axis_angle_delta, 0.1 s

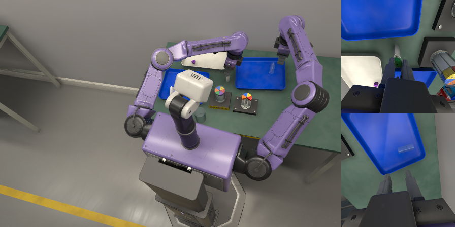R 609 -223 152, 0 0 -100, 100 -3 0, 34. L 519 3 89, -10 18 -98, -99 -1 10, 18. Base. Camera -252 -227 1257, 35 31 -88, 37 -91 -17

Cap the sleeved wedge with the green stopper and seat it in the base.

right position: 0.0 0.1 0.0
left position: 0.2 0.2 -0.5; rotation: 0.00 0.00 -1.00 3.0; gripper: 1.0
base: 0.0 0.0 0.0
